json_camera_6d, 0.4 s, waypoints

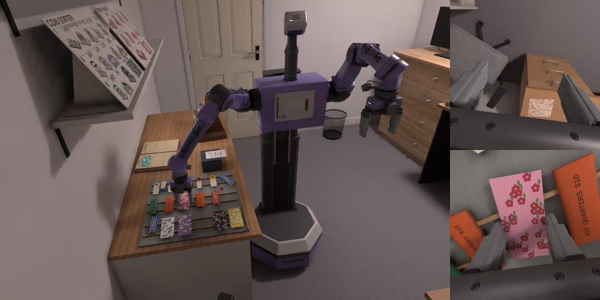R -188 236 1318, 8 86 51, 99 -2 -12, 53. L 523 -64 965, 8 86 51, 99 -12 5, 94. Base. Camera 884, -8 -86 -51
{"right": {"position": [-0.188, 0.236, 1.318], "rotation": [0.097, -0.514, 0.852, 0.992, -0.019, -0.124], "gripper": 0.053}, "left": {"position": [0.523, -0.064, 0.965], "rotation": [-0.106, -0.498, 0.861, 0.991, -0.121, 0.053], "gripper": 0.094}, "base": [0.000, 0.000, 0.000]}

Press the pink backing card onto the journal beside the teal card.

{"right": {"position": [-0.212, 0.182, 1.328], "rotation": [0.096, -0.510, 0.855, 0.992, -0.020, -0.123], "gripper": 0.051}, "left": {"position": [0.524, -0.065, 0.966], "rotation": [-0.107, -0.497, 0.861, 0.991, -0.120, 0.053], "gripper": 0.094}, "base": [0.000, 0.000, 0.000]}
